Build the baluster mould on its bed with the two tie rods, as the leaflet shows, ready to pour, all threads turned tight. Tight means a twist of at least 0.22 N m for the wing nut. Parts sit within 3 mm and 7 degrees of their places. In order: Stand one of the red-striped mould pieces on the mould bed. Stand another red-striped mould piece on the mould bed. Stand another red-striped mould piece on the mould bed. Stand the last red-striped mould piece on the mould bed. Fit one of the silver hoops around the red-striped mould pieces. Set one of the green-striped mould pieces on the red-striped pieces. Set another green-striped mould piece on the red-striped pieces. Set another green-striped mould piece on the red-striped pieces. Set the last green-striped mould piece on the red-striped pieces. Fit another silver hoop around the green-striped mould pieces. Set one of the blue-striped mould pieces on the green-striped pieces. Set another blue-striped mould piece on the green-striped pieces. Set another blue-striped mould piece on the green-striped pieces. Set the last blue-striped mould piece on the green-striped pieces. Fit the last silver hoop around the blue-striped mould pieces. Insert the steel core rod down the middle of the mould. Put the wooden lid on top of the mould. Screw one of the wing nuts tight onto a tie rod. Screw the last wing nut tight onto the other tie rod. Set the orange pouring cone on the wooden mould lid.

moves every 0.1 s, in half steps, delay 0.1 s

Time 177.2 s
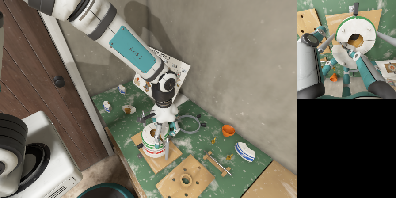C541 R510624343505600500543498590119t500413645i513497650m550568648r482525646l471490646e444488311

hold
hold
hold
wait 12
R499500497505496503500
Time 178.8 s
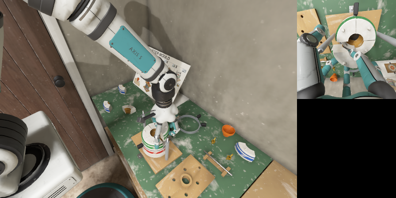C541 R510624343505600500543498590121t500411644i514497651m551570647r483525647l473490645e444488311

R498506496510494507500
R498516496508494505500
R499524497
R499530497
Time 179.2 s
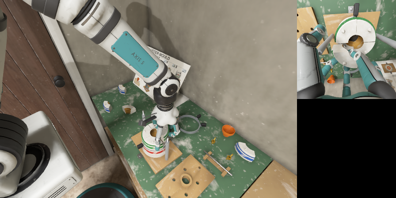C541 R510627343501600504539495592121t500411644i514497651m551570647r483525647l473490645e446489310

R498532499
R498530499
R498526499
R497518498
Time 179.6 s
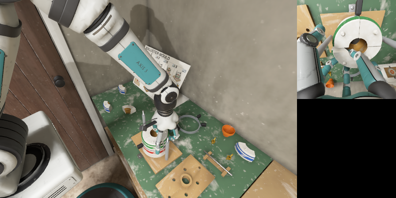C541 R510633343501600504539495592121t500411644i514497651m551570647r483525647l473490645e450492312

R494512498
R496508499
R497506498
R498502499
